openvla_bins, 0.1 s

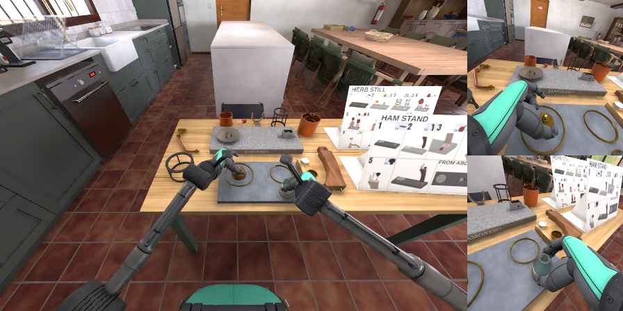R 203 108 566, -26 35 90, 83 -40 39, 34, tips 15 20 124, 23 69 126, 6 70 125, -10 43 56, -22 42 51. L 20 30 612, 69 30 66, 24 76 -60, 46, tips 15 -5 125, 15 -88 125, 6 -44 74, -10 -40 66, -21 -39 60. Base. Head 0 38. Camera 1292, 0 -70 -71

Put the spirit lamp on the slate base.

128 129 129 128 128 128 52 128 128 128 128 128 128 128 128 128 128 128 128 128 128 128 128 128 128 128 128 128 123 128 128 128 128 128 128 128 128 128 128 128 128 128 128 128 128 128 128 128 128
